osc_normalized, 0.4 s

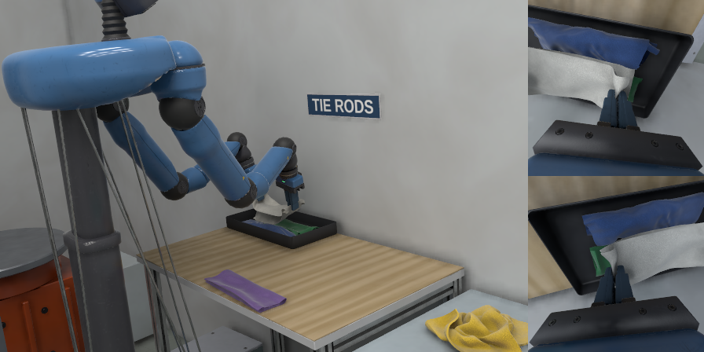R 626 47 973, 21 17 -96, -3 98 17, 8. L 627 245 973, 21 -18 -96, 5 98 -17, 7. Base. Camera -689 -1557 1544, 59 78 -22, 78 -61 -9

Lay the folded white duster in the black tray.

[0.099, 0.001, -0.121, -0.003, 0.052, 0.001, 0.85, 0.101, 0.000, -0.121, -0.006, 0.049, 0.010, 0.84, 0.000, 0.000, 0.000]
